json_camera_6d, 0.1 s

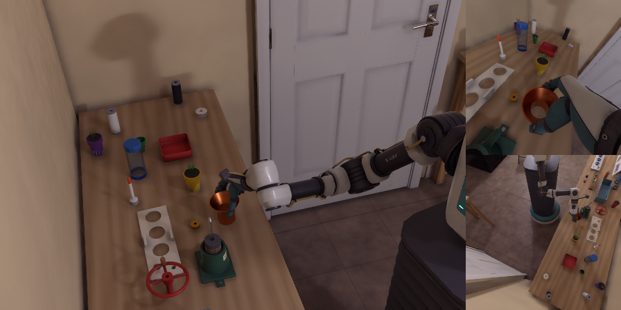R -24 143 1627, -32 79 51, -29 -60 74, 82, tips 15 -1 125, 24 101 126, 6 91 125, -10 43 56, -22 42 51. Base. Camera 2097, -5 -76 -64
{"arm": {"position": [-0.024, 0.143, 1.627], "rotation": [-0.900, -0.090, -0.426, -0.292, -0.601, 0.744], "gripper": 0.082, "thumb": [0.015, -0.001, 0.125], "index": [0.024, 0.101, 0.126], "middle": [0.006, 0.091, 0.125], "ring": [-0.010, 0.043, 0.056], "little": [-0.022, 0.042, 0.051]}, "base": [0.000, 0.000, 0.000]}

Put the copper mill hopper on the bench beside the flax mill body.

{"arm": {"position": [-0.023, 0.160, 1.642], "rotation": [-0.904, -0.098, -0.416, -0.278, -0.605, 0.746], "gripper": 0.068, "thumb": [0.015, 0.014, 0.126], "index": [0.024, 0.095, 0.128], "middle": [0.006, 0.081, 0.124], "ring": [-0.010, 0.043, 0.056], "little": [-0.021, 0.041, 0.051]}, "base": [0.000, 0.000, 0.000]}
